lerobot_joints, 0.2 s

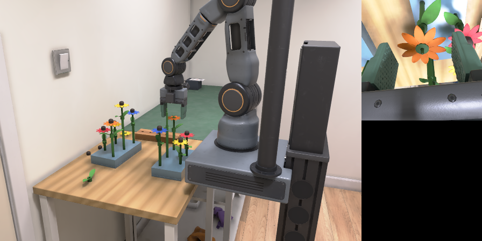R joints 14 -1 141 0 40 72, 329 -65 188, 0 0 -100, -100 -7 0, 68. Torso joints 534. Base. Camera -130 997 544, 36 -88 -31, -93 -38 1
{"j1.pos": 13.7, "j2.pos": -0.7, "j3.pos": 140.7, "j4.pos": 0.1, "j5.pos": 39.9, "j6.pos": 72.4, "grip.pos": 72, "t1.pos": 534.0, "forward.pos": 0.0, "left.pos": 0.0, "turn_left.pos": 0.0}

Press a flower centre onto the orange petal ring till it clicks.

{"j1.pos": 12.8, "j2.pos": -1.4, "j3.pos": 136.0, "j4.pos": 0.1, "j5.pos": 45.4, "j6.pos": 73.2, "grip.pos": 72, "t1.pos": 534.0, "forward.pos": 0.0, "left.pos": 0.0, "turn_left.pos": 0.0}
